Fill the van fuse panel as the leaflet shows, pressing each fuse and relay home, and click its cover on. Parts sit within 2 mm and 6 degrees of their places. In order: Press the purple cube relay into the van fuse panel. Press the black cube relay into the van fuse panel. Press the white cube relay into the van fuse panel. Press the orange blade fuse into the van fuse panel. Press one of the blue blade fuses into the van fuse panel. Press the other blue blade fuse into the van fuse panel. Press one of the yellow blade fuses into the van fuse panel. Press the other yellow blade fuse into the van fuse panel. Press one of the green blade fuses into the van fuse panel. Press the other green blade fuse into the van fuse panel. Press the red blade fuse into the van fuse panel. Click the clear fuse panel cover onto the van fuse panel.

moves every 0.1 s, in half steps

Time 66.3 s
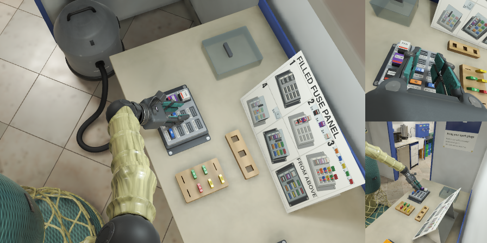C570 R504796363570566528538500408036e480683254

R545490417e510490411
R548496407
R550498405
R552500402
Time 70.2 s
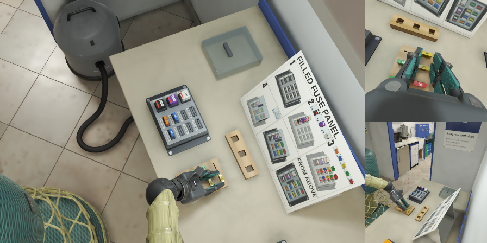C570 R531809311568567528539500408028e491696200

hold
hold
hold
R499478502
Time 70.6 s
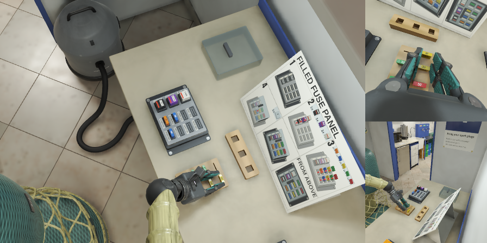C570 R532809311568567528539500408028e491696200

R499456502
R496440507
R490438518
R476450543
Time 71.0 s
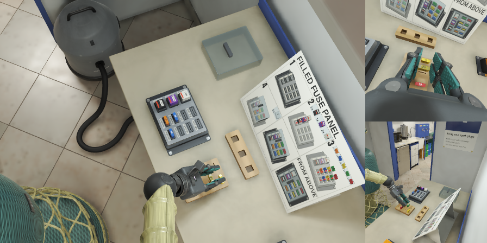C570 R530796314568567529539500408028e485690199

R464462567
R455482583e489466593
R451494587e494474603
R450500589e498484601
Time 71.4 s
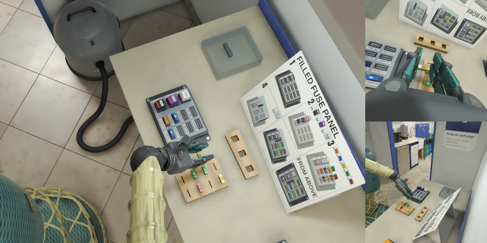C570 R520793332569567528538499408028e482682217

R451500587500500500500e495490598
R453500586
R453504586
R457514574
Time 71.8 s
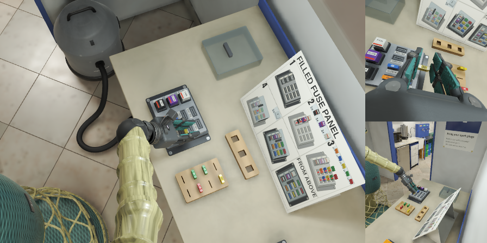C570 R512793348569567527538499407028e481681238

R467528556
R484530531
R494526510
R498516499
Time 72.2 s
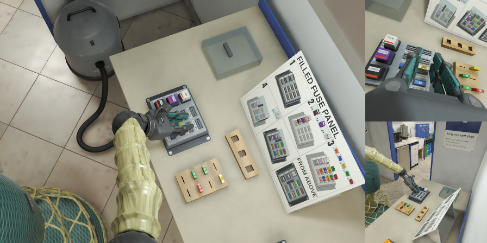C570 R507799356569567528538499408028e482684249

hold
hold
R500498500499500502500
hold
